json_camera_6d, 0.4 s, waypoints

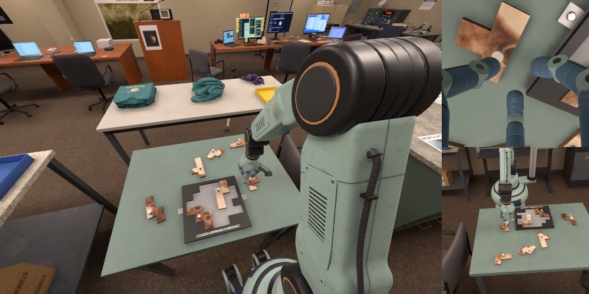R 126 138 701, -1 70 71, -98 14 -14, 34, tips 0 -25 146, 22 13 146, -21 12 146. Base. Camera 663, 0 -70 -71
{"arm": {"position": [0.126, 0.138, 0.701], "rotation": [0.200, 0.697, -0.689, -0.980, 0.139, -0.144], "gripper": 0.034, "thumb": [0.000, -0.025, 0.146], "index": [0.022, 0.013, 0.146], "middle": [-0.021, 0.012, 0.146]}, "base": [0.000, 0.000, 0.000]}

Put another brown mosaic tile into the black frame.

{"arm": {"position": [0.146, 0.137, 0.711], "rotation": [0.192, 0.704, -0.684, -0.981, 0.134, -0.138], "gripper": 0.034, "thumb": [0.000, -0.024, 0.146], "index": [0.021, 0.012, 0.146], "middle": [-0.021, 0.012, 0.146]}, "base": [0.000, 0.000, 0.000]}
